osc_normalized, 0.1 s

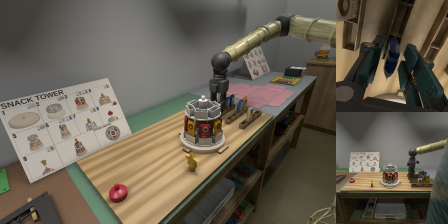R 627 -410 862, 0 0 -100, -79 61 0, 34. Base. Camera 734 480 1246, 16 -89 -42, -99 -15 -5

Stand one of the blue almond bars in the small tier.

[0.000, 0.000, 0.000, 0.000, 0.000, 0.000, 0.85, 0.000, 0.000, 0.000]
